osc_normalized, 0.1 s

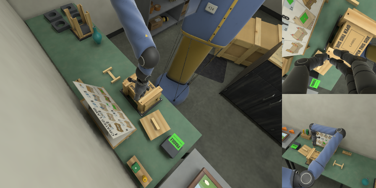R 791 -213 297, 0 -2 -100, -100 -1 0, 9, tips 0 -14 177, 15 22 178, -15 12 178. Base. Camera 1121 -84 1059, -40 -15 -90, -47 88 6

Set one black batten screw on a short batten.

[0.000, 0.014, -0.087, 0.000, -0.001, 0.005, 0.92, 0.000, 0.000, 0.000, 0.000, 0.000, 0.000, 0.000, 0.000, 0.000, 0.000, 0.000, 0.000]
